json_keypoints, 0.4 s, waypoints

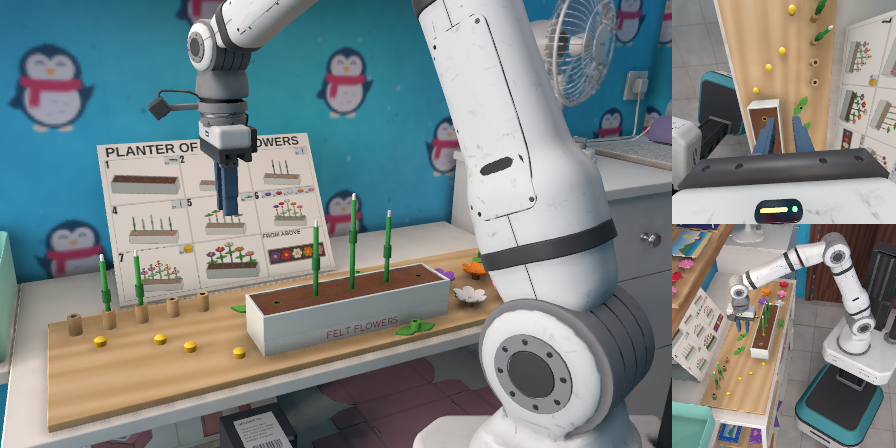R 411 -384 220, 0 0 -100, 42 -91 0, 24. Base. Camera 269 420 454, -2 -95 -31, -100 2 1
{"arm": {"points": [411.3, -384.2, 340.4, 402.1, -364.2, 220.4, 420.5, -403.9, 220.4]}, "base": [0.0, 0.0, 0.000]}

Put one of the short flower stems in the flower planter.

{"arm": {"points": [557.7, -388.0, 303.5, 549.3, -368.0, 183.5, 567.7, -407.7, 183.6]}}
